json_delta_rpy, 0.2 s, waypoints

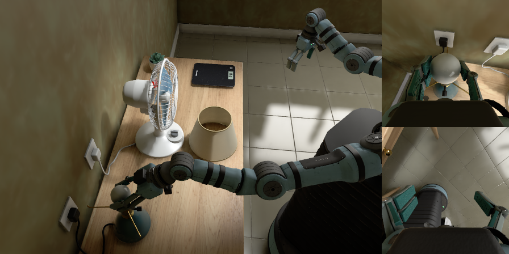R 552 -212 159, 0 0 -100, 0 -100 0, 120. L 456 782 224, 45 67 -59, 83 -56 0, 58. Camera 0 880 1047, 50 -40 -77, -63 -78 0

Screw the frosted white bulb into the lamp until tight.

{"right": {"position": {"x": 0.6, "y": -0.1, "z": 0.3}, "rotation": {"roll": -0.1, "pitch": 0.0, "yaw": 0.0}}, "left": {"position": {"x": 2.1, "y": -0.7, "z": 0.5}, "rotation": {"roll": 8.9, "pitch": -5.9, "yaw": -28.1}, "grip": 0.46}}
